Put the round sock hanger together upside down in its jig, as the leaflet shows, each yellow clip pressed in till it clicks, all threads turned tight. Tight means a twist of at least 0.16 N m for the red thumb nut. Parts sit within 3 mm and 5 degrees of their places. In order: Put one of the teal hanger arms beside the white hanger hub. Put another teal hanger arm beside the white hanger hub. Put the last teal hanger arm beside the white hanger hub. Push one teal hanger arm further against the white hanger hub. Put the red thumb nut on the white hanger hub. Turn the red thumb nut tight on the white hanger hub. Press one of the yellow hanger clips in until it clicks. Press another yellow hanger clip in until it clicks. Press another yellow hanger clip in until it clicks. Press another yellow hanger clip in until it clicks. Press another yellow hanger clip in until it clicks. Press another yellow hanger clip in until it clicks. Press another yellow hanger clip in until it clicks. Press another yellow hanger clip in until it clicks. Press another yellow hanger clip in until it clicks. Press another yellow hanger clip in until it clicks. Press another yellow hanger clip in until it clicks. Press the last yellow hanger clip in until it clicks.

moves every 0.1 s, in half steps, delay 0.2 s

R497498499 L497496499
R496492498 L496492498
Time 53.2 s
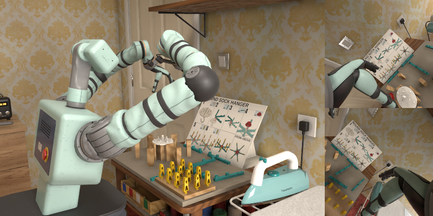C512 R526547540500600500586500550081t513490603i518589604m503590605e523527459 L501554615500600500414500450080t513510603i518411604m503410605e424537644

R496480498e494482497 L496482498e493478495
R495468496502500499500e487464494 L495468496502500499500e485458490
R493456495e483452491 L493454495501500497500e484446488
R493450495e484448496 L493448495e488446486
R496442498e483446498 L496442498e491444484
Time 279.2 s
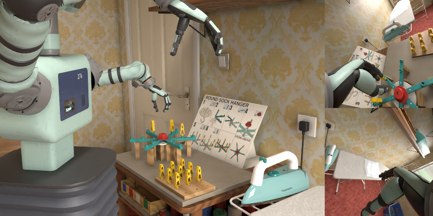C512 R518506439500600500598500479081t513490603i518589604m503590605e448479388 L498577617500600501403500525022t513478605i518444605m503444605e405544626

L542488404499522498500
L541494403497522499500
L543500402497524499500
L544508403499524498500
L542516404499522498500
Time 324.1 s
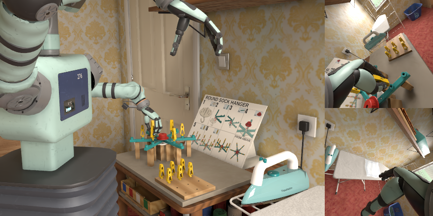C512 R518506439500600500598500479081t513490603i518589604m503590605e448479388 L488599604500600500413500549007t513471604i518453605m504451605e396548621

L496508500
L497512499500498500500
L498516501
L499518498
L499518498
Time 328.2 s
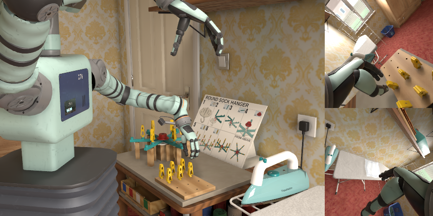C512 R518506439500600500598500479081t513490603i518589604m503590605e448479388 L524612558499600500446499584022t512478605i518443606m504444605e455559622

L497542499
L497522499
hold
hold
hold
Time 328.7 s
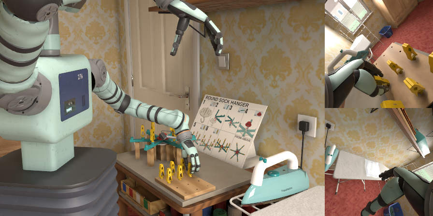C512 R518506439500600500598500479081t513490603i518589604m503590605e448479388 L524625557500600500448500585022t512478605i518443606m504444605e454568617

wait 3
L497498499t501494500i500506500m500505500
L496500500
Li500506500m500505500
Lt500495500i500507500m500505500
Lt500496500i500507500m500505500
Lt499500500i499502499m500506500
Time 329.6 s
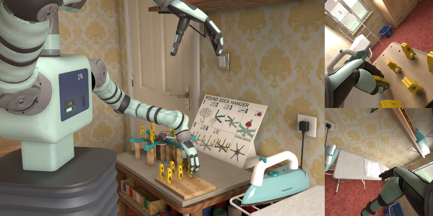C512 R518506439500600500598500479081t513490603i518589604m503590605e448479388 L524625557500600500448500585012t513473605i518449606m504448605e453568617

Lt500493498i499506498m500502499
L497492499t501485495i499509496m500502498
L497472502500496500500t502479492i499512495m500504497e498492504
L495448507500490500500t502481493m500505497
L485430527500480500500t503481493i499513495m500507497
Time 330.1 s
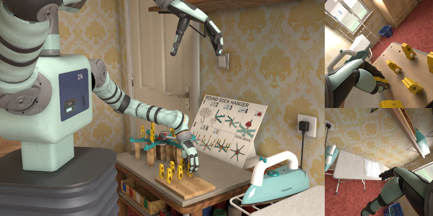C512 R518506439500600500598500479081t513490603i518589604m503590605e448479388 L524625557500600500448500585008t512473605i518453606m504451606e453568617

L477422548500470500500
L470424564500466500500
L465430571500466500500e436432537
L462436575500466500500
L462442579500466500500
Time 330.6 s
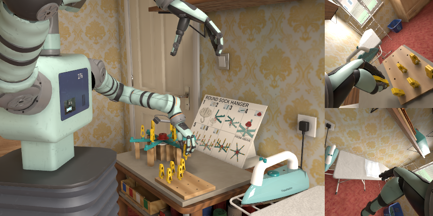C512 R518506439500600500598500479081t513490603i518589604m503590605e448479388 L520607567500600500431500572007t512472605i518453606m503452605e445553626

L462446582501466502500
L461448585501464502500e418472501
L459452586503464501500
L458456588502464499500
L459460590500464500500e426504483
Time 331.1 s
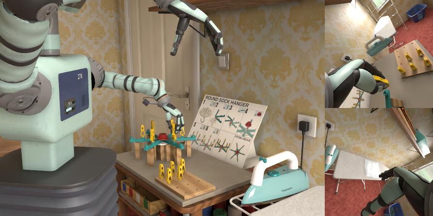C512 R518506439500600500598500479081t513490603i518589604m503590605e448479388 L510592589500600499411500546007t512472605i518453606m503452605e423540631

L458462591501464502500e432534474
L457466594503464501500e442542471
L457472594503464501500e454540471
L455478595501464502500e463528475
L455484595501464502500e473530476
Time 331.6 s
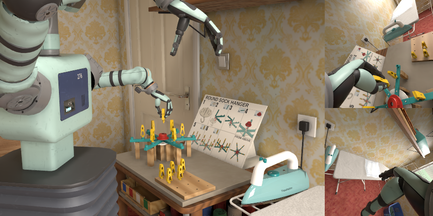C512 R518506439500600500598500479081t513490603i518589604m503590605e448479388 L499581614501600500401501514007t512472605i518453606m503452605e404544625

L453494596501464502500e476526479
L455508595501464502500e478518482
L457526589503464501500
L461544580503464501500
L470564561500466500500
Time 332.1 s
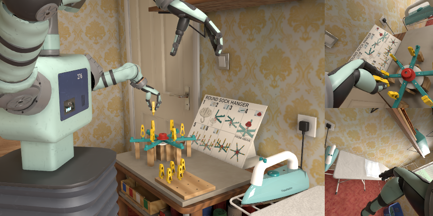C512 R518506439500600500598500479081t513490603i518589604m503590605e448479388 L488579641500600499402500480007t512472605i518453606m503452605e396551619

L481576539500468500500
L489566520503476501500
L494546506503486501500
L497524499e505524488
hold
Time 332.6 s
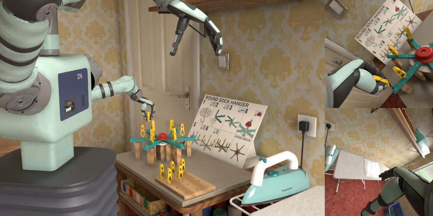C512 R518506440500600500598500479081t513490603i518589604m503590605e448479388 L481596655500600499412500453007t512472605i518453606m503452605e395561614

hold
hold
hold
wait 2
L499500498500492500500
L501502497500486500500
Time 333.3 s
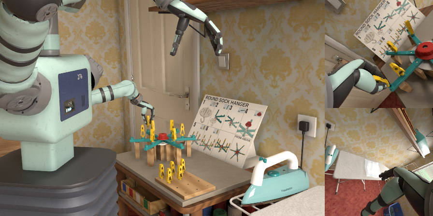C512 R518506439500600500598500479081t513490603i518589604m503590605e448479388 L481599655500600500413500451007t512472605i518453606m503452605e395564612

L501506497
L498512497
L496518498
L497520499
L499516498
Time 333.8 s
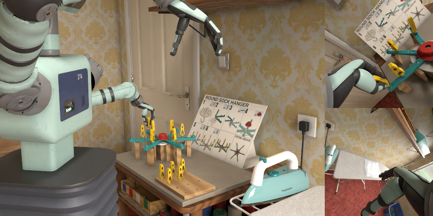C512 R518506439500600500598500479081t513490603i518589604m503590605e448479388 L481602655500600500416500446007t512472605i518453606m503452605e396566612

L499520498500498500500
hold
L498516501
L498504501
L498492501
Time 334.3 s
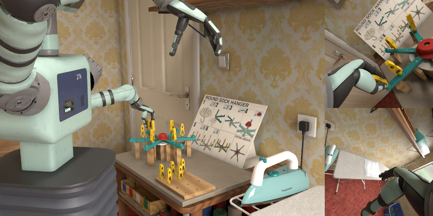C512 R517506438500600500598500479081t513490603i518589604m503590605e448479388 L481604655501600501417501445006t512471604i518453606m503452605e396567610

L500492500
hold
hold
hold
L499494498
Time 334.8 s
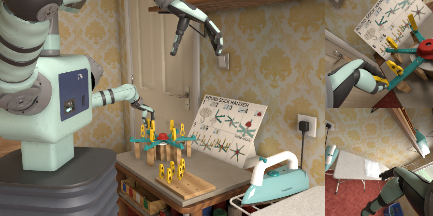C512 R518506440500600500598500479081t513490603i518589604m503590605e448479388 L481603655500600500417500445007t512472604i518453606m503451605e396566611

hold
L496496498
L495496496500496500500
L495496496
L495496496500496500500
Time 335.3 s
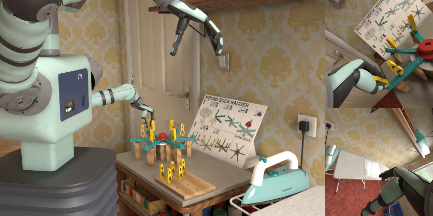C512 R518506439500600500598500479081t513490603i518589604m503590605e448479388 L481603655500600500417500444007t512471604i518453606m503451605e396566611

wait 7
Lt502482493
hold
L498494497
hold
hold
L495496496501498502500
L493496495501494502500
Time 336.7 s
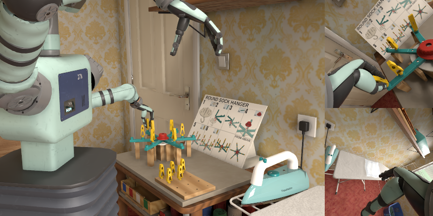C512 R518506440500600500598500479081t513490603i518589604m503590605e448479388 L480603655500600500418500442007t512471604i518453606m503451605e395566610

hold
L495494496500498500500
L495494496500498500500
L495496496500496500500
L494496494
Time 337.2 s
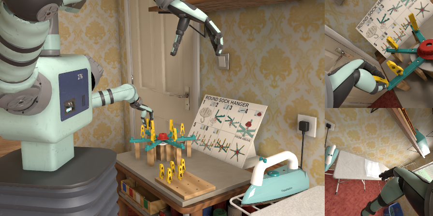C512 R518506440500600500598500479081t513490603i518589604m503590605e448479388 L480603654500600500420500440007t512471604i518452606m503451606e394567610

L494494494500498500500
Lm501509496
hold
hold
hold
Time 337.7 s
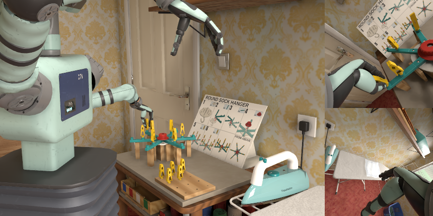C512 R518506440500600500598500479081t513490603i518589604m503590605e448479388 L480603654500600500421500438007t512471604i518452606m504450606e394567610

L495496496
hold
hold
L494496494500498500500
hold
L493496495500498500500
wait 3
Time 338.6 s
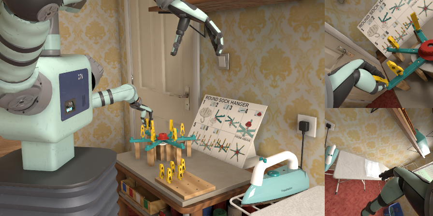C512 R518506440500600500598500479081t513490603i518589604m503590605e448479388 L479603654500600500422500437007t512471604i518452606m504450606e394567609

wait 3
L498494497500506500500
L502494499500510500500t503484494m500509495
hold
L501492497500502500500
hold
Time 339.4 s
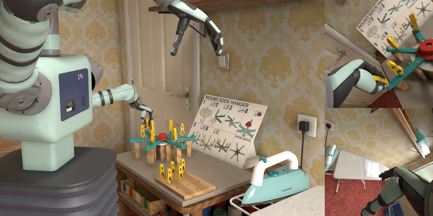C512 R518506439500600500598500479081t513490603i518589604m503590605e448479388 L479603654500600500420500440007t512471604i518452606m504451605e394567610

hold
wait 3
L498498497t501491497i499507497m500504498
L498500497t500501500i500501500m500501500
Li500499500m500499500
L499492498t500501500i500498500m500498500
